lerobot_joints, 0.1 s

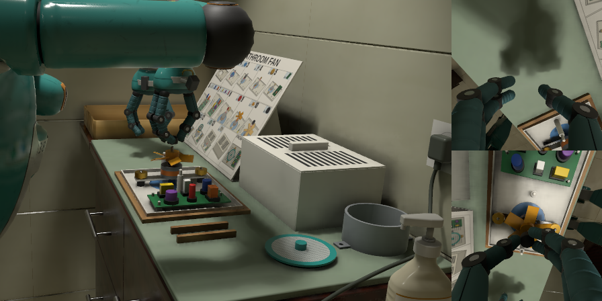R joints 106 33 -69 102 92 -94 -102, 406 34 122, 0 0 -100, -97 -25 0, 12, tips 0 -17 145, 12 10 146, -12 15 147. L joints 82 80 -60 124 -89 87 30, 405 248 85, 0 0 -100, 83 -56 0, 33, tips 0 26 146, 12 -25 147, -12 -25 147. Torso joints 436. Base. Camera 128 -963 362, 36 90 -25, 93 -35 6
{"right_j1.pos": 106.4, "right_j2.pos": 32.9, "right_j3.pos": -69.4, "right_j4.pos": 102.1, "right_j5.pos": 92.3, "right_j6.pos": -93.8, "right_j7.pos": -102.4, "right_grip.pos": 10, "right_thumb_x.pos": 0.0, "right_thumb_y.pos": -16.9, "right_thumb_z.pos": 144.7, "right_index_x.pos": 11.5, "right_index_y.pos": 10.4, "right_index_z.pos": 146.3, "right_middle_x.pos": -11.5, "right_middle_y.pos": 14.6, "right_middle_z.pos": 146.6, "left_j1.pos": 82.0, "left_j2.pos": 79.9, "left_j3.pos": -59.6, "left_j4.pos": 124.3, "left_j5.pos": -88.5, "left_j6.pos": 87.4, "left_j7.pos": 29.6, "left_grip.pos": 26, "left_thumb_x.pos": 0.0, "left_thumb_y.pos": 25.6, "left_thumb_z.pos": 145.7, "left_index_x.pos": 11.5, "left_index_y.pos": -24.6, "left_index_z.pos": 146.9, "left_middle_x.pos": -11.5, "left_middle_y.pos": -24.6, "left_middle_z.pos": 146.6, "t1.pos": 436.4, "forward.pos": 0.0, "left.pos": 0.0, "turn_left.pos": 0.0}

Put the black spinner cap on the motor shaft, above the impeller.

{"right_j1.pos": 106.1, "right_j2.pos": 33.1, "right_j3.pos": -69.4, "right_j4.pos": 102.4, "right_j5.pos": 92.1, "right_j6.pos": -93.6, "right_j7.pos": -102.5, "right_grip.pos": 0, "right_thumb_x.pos": 0.0, "right_thumb_y.pos": -9.7, "right_thumb_z.pos": 142.0, "right_index_x.pos": 11.5, "right_index_y.pos": 4.9, "right_index_z.pos": 144.4, "right_middle_x.pos": -11.5, "right_middle_y.pos": 7.8, "right_middle_z.pos": 144.4, "left_j1.pos": 81.9, "left_j2.pos": 79.9, "left_j3.pos": -59.6, "left_j4.pos": 124.3, "left_j5.pos": -88.5, "left_j6.pos": 87.4, "left_j7.pos": 29.6, "left_grip.pos": 27, "left_thumb_x.pos": 0.0, "left_thumb_y.pos": 25.7, "left_thumb_z.pos": 145.7, "left_index_x.pos": 11.5, "left_index_y.pos": -24.7, "left_index_z.pos": 146.8, "left_middle_x.pos": -11.5, "left_middle_y.pos": -24.9, "left_middle_z.pos": 146.5, "t1.pos": 436.3, "forward.pos": 0.0, "left.pos": 0.0, "turn_left.pos": 0.0}
